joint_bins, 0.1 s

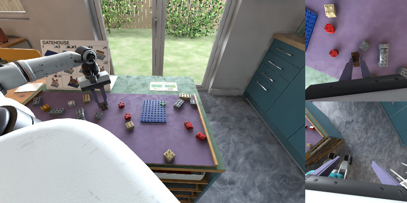R joints 133 55 -95 105 -57 112 -125, 361 -269 347, 0 0 -100, 0 -100 0, 128. L joints 107 107 -111 95 -95 86 -109, 274 618 43, 0 0 -100, -99 15 0, 25. Torso joints 307. Base. Head 48 41. Camera 127 63 504, 51 56 -66, 74 -67 0

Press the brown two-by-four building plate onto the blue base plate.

128 128 128 128 128 128 128 255 128 122 132 133 130 133 150 0 128 128 128 128 128 128
